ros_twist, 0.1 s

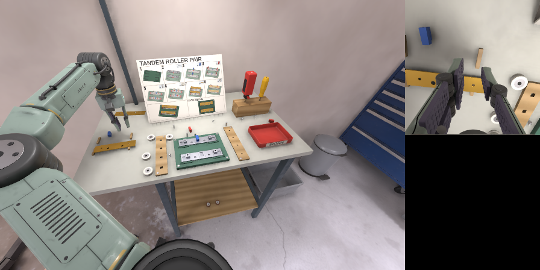R 829 144 79, -1 0 -100, 7 -100 0, 24. Base. Head -18 43. Camera 235 -26 486, 70 -23 -68, -31 -95 0

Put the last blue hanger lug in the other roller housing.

twist: {linear: {x: 0.086, y: 0.191, z: -0.010}, angular: {x: 0.00, y: 0.06, z: 0.07}}
gripper: {position: 0.024}
cmd_vel: {linear: {x: 0.000, y: 0.000}, angular: {z: 0.00}}
head: {pan: 0.00, tilt: 0.00}
